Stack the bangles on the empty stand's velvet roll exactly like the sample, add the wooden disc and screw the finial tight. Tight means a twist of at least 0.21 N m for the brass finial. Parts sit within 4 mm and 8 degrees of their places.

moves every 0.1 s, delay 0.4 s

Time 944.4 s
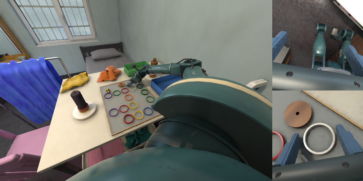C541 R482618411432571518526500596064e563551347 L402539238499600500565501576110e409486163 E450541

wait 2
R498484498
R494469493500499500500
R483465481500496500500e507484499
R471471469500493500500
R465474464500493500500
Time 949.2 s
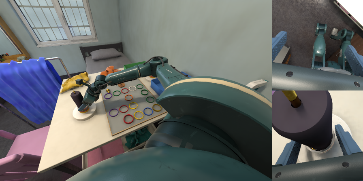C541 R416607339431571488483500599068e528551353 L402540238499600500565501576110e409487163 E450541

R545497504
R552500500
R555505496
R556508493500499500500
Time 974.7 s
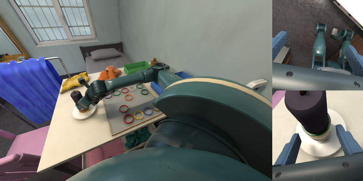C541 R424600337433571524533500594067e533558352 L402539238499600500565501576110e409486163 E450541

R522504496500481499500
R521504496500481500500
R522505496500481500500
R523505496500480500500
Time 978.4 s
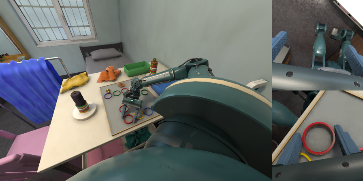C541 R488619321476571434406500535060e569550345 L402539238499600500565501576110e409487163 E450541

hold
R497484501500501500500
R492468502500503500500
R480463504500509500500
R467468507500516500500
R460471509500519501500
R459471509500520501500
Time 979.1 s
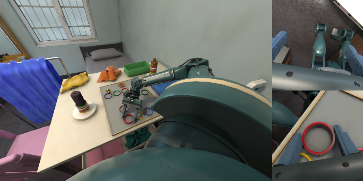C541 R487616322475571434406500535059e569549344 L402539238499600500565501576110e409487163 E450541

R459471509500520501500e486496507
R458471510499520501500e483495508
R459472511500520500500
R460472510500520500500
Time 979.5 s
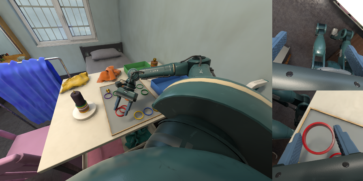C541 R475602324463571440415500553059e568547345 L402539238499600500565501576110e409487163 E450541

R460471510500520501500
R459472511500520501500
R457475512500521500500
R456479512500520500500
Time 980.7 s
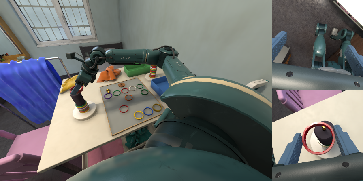C541 R420574337431571485479500598059e533540354 L402539238499600500565501576110e409486163 E450541

R501511499
R501521499
R501524500
R501523500
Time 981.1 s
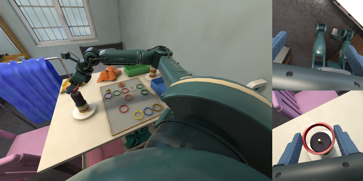C541 R415574339430570488483500599059e529541354 L402539238499600500565501576110e409487163 E450541

R501529500
R501534500
R500533500
R500528500
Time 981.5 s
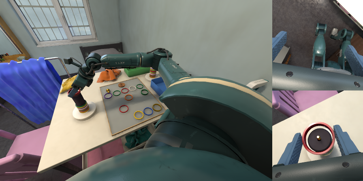C541 R416580339430570487483500598059e529543354 L402539238499600500565501576110e409487163 E450541

R500521500
R500513500
R500506500
hold
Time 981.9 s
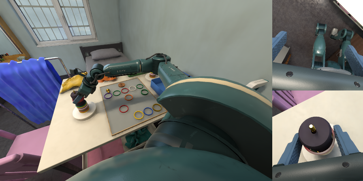C541 R416592339430570487483500598059e529549353 L402539238499600500565501576110e409487163 E450541

hold
R500501500500500499514
R500501500500500499508e500495501
R500500500e500495501
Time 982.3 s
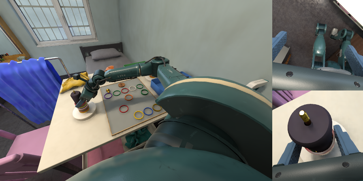C541 R416600339430570487483501598059e529551353 L402539238499600500565501576110e409487163 E450541

Re500499500
R508498501
R521497504
R533497509
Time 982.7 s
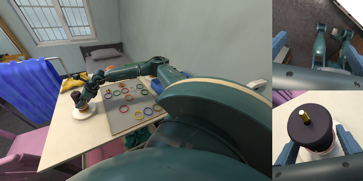C541 R416600339431571487483501598067e528550353 L402539238499600500565501576110e409486163 E450541

R541499517
R542504525
R538509532
R533511535500500500500
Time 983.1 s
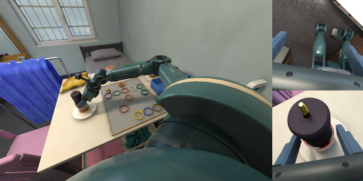C541 R418600339431571488483500599067e532550353 L402539238499600500565501576110e409487163 E450541

R532512537
R533512538
R533513538
R532513538
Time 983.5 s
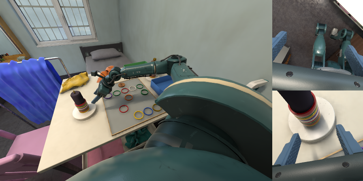C541 R436601349430571488483501599067e549549352 L402539238499600500565501576110e409487163 E450541

R532513537
R529511533
R523508526
R514505517
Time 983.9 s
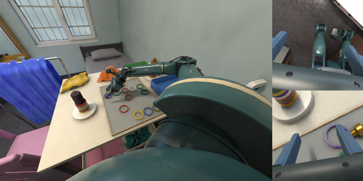C541 R448605363430571488483501599067e558550349 L402539238499600500565501576110e409487163 E450541

hold
R501501501
hold
hold
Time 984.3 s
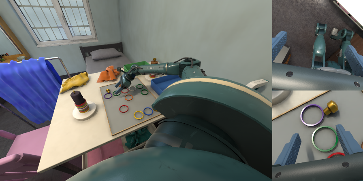C541 R462610379430570487483501599067e562551348 L402539238499600500565501576110e409487163 E450541

R493508499e494500502
R487515497
R488518497
R495517499
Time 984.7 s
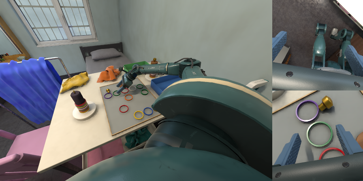C541 R463611381430571488483500599067e562551347 L402539238499600500565501576110e409487163 E450541

R499510500
hold
hold
R500500500500500500483
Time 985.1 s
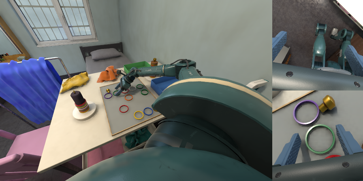C541 R460617380430571488483501599067e558553349 L402539238499600500565501576110e409487163 E450541

hold
hold
hold
hold
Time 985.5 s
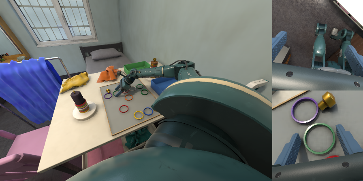C541 R459619380430571488483500599067e558554349 L402539238499600500565501576110e409487163 E450541

hold
R499486499500500500504
R496471496
R487462489
R479462480
R473462475
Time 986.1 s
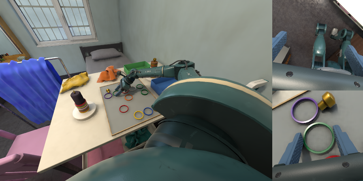C541 R459619380430571488483500599057e558554349 L402539238499600500565501576110e409487163 E450541

R472463474
R471464474
R471465474
R471465473e482487506
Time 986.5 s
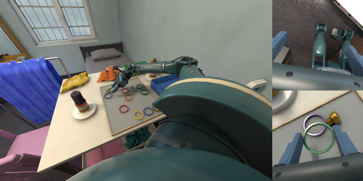C541 R454605375430571488483500599057e559550349 L402539238499600500565501576110e409487163 E450541

R471466473e479486506
R469469471e476491505
R467475469e471491506
R465483467e468492505
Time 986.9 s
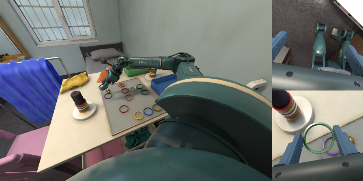C541 R442589364430571488483500599057e553546351 L402539238499600500565501576110e409487163 E450541

R464490467
R469496471
R477499479500500501500
R488500489
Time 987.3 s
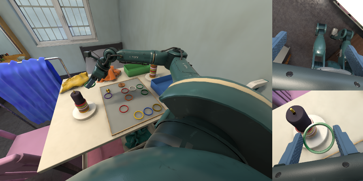C541 R430577352431571488483500599057e543541353 L402539238499600500565501576110e409486163 E450541

hold
hold
R501501500
R500503500
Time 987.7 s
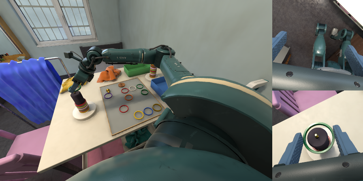C541 R418574341431571488483500599057e530540354 L402539238499600500565501576110e409486163 E450541

R500513500
R500523499
R501528499
R501528500
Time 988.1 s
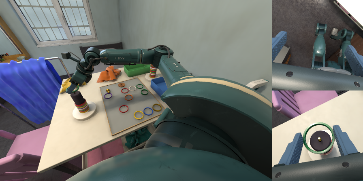C541 R416574339430570488483500599057e529540354 L402539238499600500565501576110e409487163 E450541

R500531500
R500534500
R500529500e497508499
R500518500
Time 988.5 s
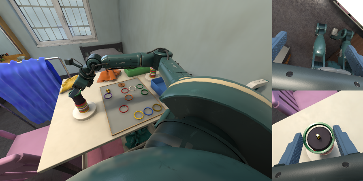C541 R416582339430571488483500599057e530543354 L402539238499600500565501576110e409487163 E450541

R500508500
hold
hold
R500501500500500499515
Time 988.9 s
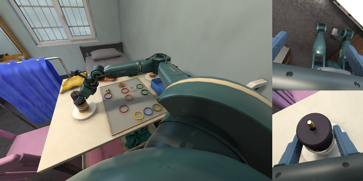C541 R416595339430570488483500599057e529548353 L402539238499600500565501576110e409487163 E450541

R500501500500500499510
R500500500
hold
R508498502
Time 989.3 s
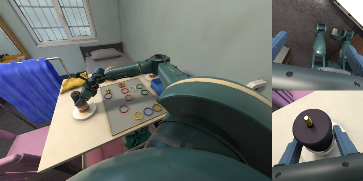C541 R416597339430570488483500599057e529549353 L402540238499600500565501576110e409487163 E450541

R522496504
R535496505500498500500
R542498503500494500500
R542501500500489500500
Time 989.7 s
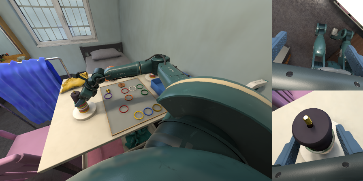C541 R416598339431571488483501599067e529549353 L402540238499600500565501576110e409487163 E450541

R538505497500485500500
R535507495500482500500
R534508494500481500500
R534508494500481500500
